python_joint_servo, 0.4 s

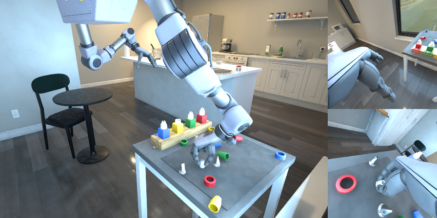R joints -31 42 85 80 -74 -127, 103 -447 882, 0 0 -100, -30 95 0, 13, tips 15 32 124, 21 58 126, 5 63 126, -11 41 63, -27 37 57. L joints 9 12 114 48 -95 -16, 460 194 1146, -18 -26 -95, -77 64 -3, 96, tips 15 12 123, 26 -105 124, 5 -106 125, -16 -106 122, -40 -102 103. Torso joints 713. Base. Camera -470 -720 1347, 72 59 -37, 63 -77 1
right.servo_j([-0.541, 0.737, 1.480, 1.395, -1.297, -2.224])
right.gripper.move(0.013)
right.move_thumb(0.015, 0.032, 0.124)
right.move_index(0.021, 0.058, 0.126)
right.move_middle(0.005, 0.063, 0.126)
right.move_ring(-0.011, 0.041, 0.063)
right.move_little(-0.027, 0.037, 0.057)
left.servo_j([0.165, 0.210, 1.993, 0.846, -1.655, -0.285])
left.gripper.move(0.096)
left.move_thumb(0.015, 0.012, 0.123)
left.move_index(0.026, -0.105, 0.124)
left.move_middle(0.005, -0.106, 0.125)
left.move_ring(-0.016, -0.106, 0.122)
left.move_little(-0.040, -0.102, 0.103)
torso.move(0.713)
base.move(0.000, 0.000, 0.000)

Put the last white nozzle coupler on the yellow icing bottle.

right.servo_j([-0.630, 0.813, 1.722, 1.413, -1.263, -2.031])
right.gripper.move(0.000)
right.move_thumb(0.017, 0.046, 0.120)
right.move_index(0.020, 0.050, 0.123)
right.move_middle(0.005, 0.053, 0.122)
right.move_ring(-0.011, 0.041, 0.059)
right.move_little(-0.027, 0.037, 0.055)
